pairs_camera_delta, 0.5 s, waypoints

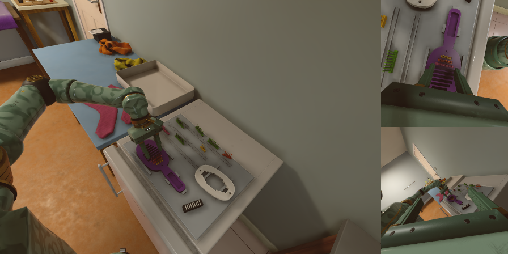R 121 252 164, -26 -70 67, 86 16 49, 110. L -143 93 666, 20 86 47, -74 45 -50, 46. Camera 613, 10 -67 -74

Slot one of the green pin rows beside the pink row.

R: position x=+0 y=+0 z=+0 | L: position x=+23 y=-33 z=+10 rotation rx=+3.2 ry=-19.6 rz=-21.1 grip=+21
